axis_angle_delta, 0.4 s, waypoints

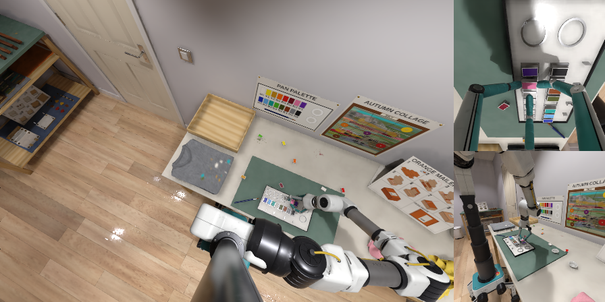R 307 -279 842, 1 34 -94, -86 49 17, 27, tips 0 -23 199, 19 11 199, -13 8 197. Base. Camera 24 11 2038, 33 15 -93, 40 -92 -1

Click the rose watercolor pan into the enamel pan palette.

position: -0.1 -0.1 -0.6; rotation: 0.20 0.42 0.89 1.6; gripper: 1.2; thumb: 0.0 0.3 -0.1; index: -0.2 -0.3 -0.1; middle: 0.0 0.0 0.0
base: 0.0 0.0 0.0
